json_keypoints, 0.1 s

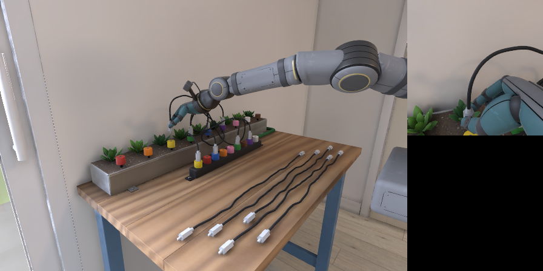R 726 282 152, 40 58 -71, 82 -57 0, 1, tips 14 31 104, 15 52 105, 5 37 53. Base. Camera 128 773 354, 65 -70 -30, -73 -68 -1
{"arm": {"points": [677.9, 212.6, 236.8, 717.8, 288.2, 152.0, 734.8, 276.3, 151.9], "thumb": [13.6, 31.1, 104.0], "index": [14.6, 51.6, 105.4], "middle": [5.4, 37.4, 52.6]}, "base": [0.0, 0.0, 0.000]}

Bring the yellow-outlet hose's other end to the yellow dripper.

{"arm": {"points": [679.6, 212.1, 219.5, 720.0, 287.5, 134.7, 736.4, 276.0, 134.7], "thumb": [14.6, 41.6, 100.0], "index": [14.6, 40.2, 101.4], "middle": [5.4, 37.5, 52.6]}}
